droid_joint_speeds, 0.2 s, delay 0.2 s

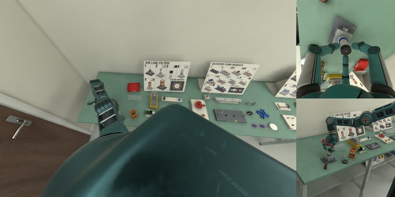R joints 20 49 32 18 -101 44, 575 -164 961, 10 -20 -97, 44 -87 22, 38, tips 0 -27 152, 24 14 153, -24 14 153. Torso joints 840. Base. Camera 69 -54 1718, 29 -40 -87, -81 -59 0

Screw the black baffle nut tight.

[0.01, 0.01, -0.04, 0.03, 0.03, 0.04, 0.91, 0.000, 0.010, 0.000, -0.015, -0.006, 0.000, 0.011, -0.007, 0.000, 0.000, 0.000, 0.000, 0.00]
